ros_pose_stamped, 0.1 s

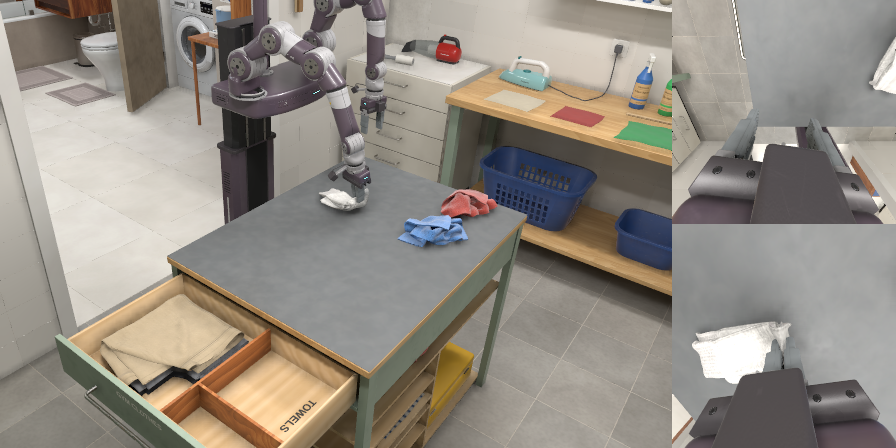R 477 -79 898, 3 21 -98, 98 -22 -2, 7. L 316 213 1023, 1 0 -100, -18 -98 0, 69. Base. Camera 1505 -1593 1911, -51 68 -52, 79 62 4
right_pose: {position: {x: 0.4768, y: -0.0790, z: 0.8976}, orientation: {x: -0.776, y: -0.622, z: -0.078, w: 0.075}}
right_gripper: {position: 0.0071}
left_pose: {position: {x: 0.3156, y: 0.2128, z: 1.0228}, orientation: {x: -0.996, y: 0.092, z: -0.003, w: 0.001}}
left_gripper: {position: 0.0691}
base: {forward: 0.0000, left: 0.0000, turn_left: 0.000}

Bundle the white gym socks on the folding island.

right_pose: {position: {x: 0.4925, y: -0.0804, z: 0.8869}, orientation: {x: -0.797, y: -0.600, z: -0.056, w: 0.053}}
right_gripper: {position: 0.0068}
left_pose: {position: {x: 0.3157, y: 0.2126, z: 1.0227}, orientation: {x: -0.996, y: 0.092, z: -0.003, w: 0.000}}
base: {forward: -0.0001, left: -0.0001, turn_left: 0.000}
